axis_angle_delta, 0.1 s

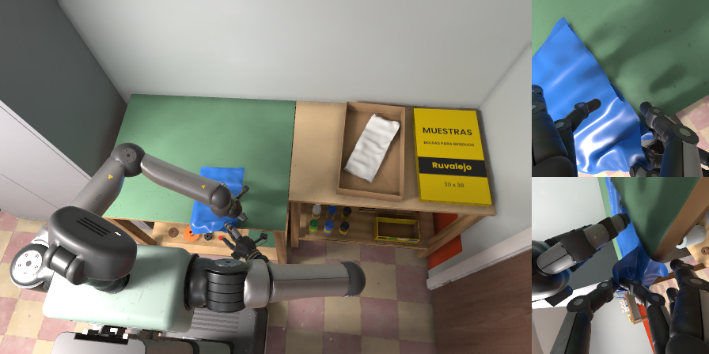R 339 -134 847, 69 71 -16, -23 0 -97, 0, tips 0 -9 146, 23 77 145, 0 5 148, -23 78 145. L 424 -154 840, 32 -3 -95, -66 -73 -20, 57, tips 0 38 145, 23 -102 129, 0 -36 147, -23 -102 129. Base. Camera -48 -402 2150, 42 10 -90, 10 -99 -6

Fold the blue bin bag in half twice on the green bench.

right position: -0.4 0.0 0.2; thumb: 0.0 1.0 -0.4; index: 0.0 0.0 0.0; middle: 0.0 -1.4 -0.7; ring: 0.0 0.0 0.0
left position: -0.2 0.0 -0.1; gripper: 5.6; thumb: 0.0 0.0 0.0; index: 0.0 0.0 0.0; middle: 0.0 0.0 0.0; ring: 0.0 0.0 0.0
base: 0.0 0.0 0.0
